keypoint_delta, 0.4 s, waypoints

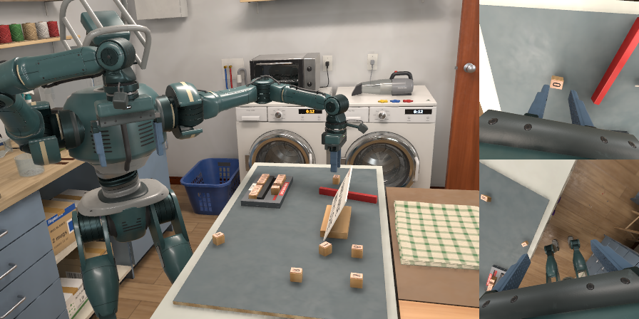R -248 281 884, 0 100 0, -90 0 -43, 110. L 287 524 1378, -1 100 0, -42 0 -91, 36. Base. Camera 1456, -2 33 94, 100 7 0

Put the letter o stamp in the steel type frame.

R500500500 L505501501503501500499500502
